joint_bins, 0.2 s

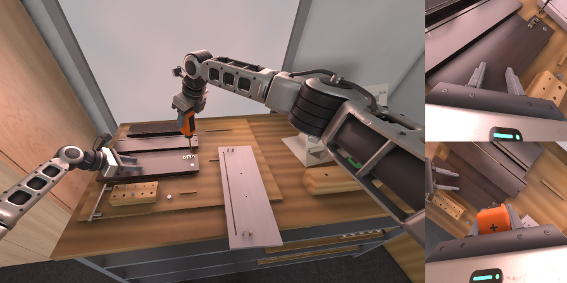R joints 88 2 -84 49 85 -72 -3, 607 37 223, 24 27 -93, 77 -64 1, 42. L joints 37 40 -37 66 92 -55 -62, 572 248 55, 42 -61 -67, -83 -56 -1, 44. Torso joints 481. Base. Camera 122 -9 543, 75 -7 -66, -10 -99 0

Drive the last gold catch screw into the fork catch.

128 129 128 129 128 128 128 74 128 128 128 128 128 128 128 102 128 128 128 128
